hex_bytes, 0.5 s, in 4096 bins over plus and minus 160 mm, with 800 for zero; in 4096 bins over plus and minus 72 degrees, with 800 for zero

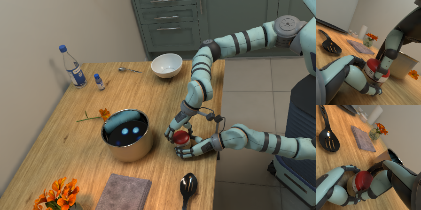R -76 819 641, 0 100 0, -95 0 -30, 56, tips 13 5 105, 18 74 105, 3 74 105. L -76 856 639, -76 29 58, 61 0 80, 56, tips 13 -3 105, 18 -72 105, 4 -72 105. Camera 874, -14 70 70, 98 19 0

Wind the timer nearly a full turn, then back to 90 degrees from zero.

7EE8048008027F62167CC8008008008008008008008008008008007FF8008008007DD800800800800800800800800800
